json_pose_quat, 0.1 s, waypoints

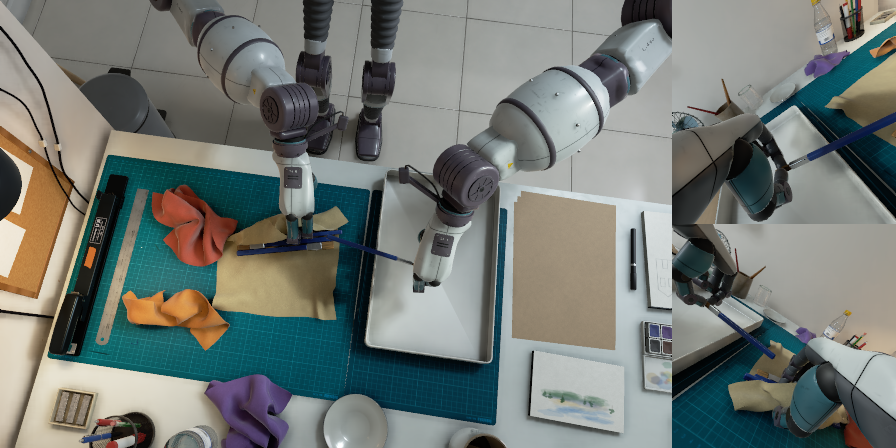R 623 -21 35, 18 6 -98, 98 7 18, 29, tips 22 35 152, 30 84 154, 6 86 154. L 694 229 51, 0 1 -100, -100 4 0, 0, tips 24 -48 133, 28 -67 135, 9 -55 79. Base. Camera 924 78 1038, -29 -3 -96, -14 99 1
{"right": {"position": [0.623, -0.021, 0.035], "rotation": [0.043, 0.677, 0.730, 0.084], "gripper": 0.029, "thumb": [0.022, 0.035, 0.152], "index": [0.030, 0.084, 0.154], "middle": [0.006, 0.086, 0.154]}, "left": {"position": [0.694, 0.229, 0.051], "rotation": [0.001, -0.692, 0.722, 0.003], "gripper": 0.000, "thumb": [0.024, -0.048, 0.133], "index": [0.028, -0.067, 0.135], "middle": [0.009, -0.055, 0.079]}, "base": [0.000, 0.000, 0.000]}

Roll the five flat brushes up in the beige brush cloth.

{"right": {"position": [0.622, -0.022, 0.033], "rotation": [0.040, 0.678, 0.730, 0.082], "gripper": 0.023, "thumb": [0.022, 0.038, 0.152], "index": [0.030, 0.081, 0.154], "middle": [0.006, 0.082, 0.154]}, "left": {"position": [0.694, 0.229, 0.050], "rotation": [0.003, -0.689, 0.724, 0.001], "thumb": [0.025, -0.054, 0.130], "index": [0.028, -0.061, 0.132], "middle": [0.009, -0.054, 0.080]}}
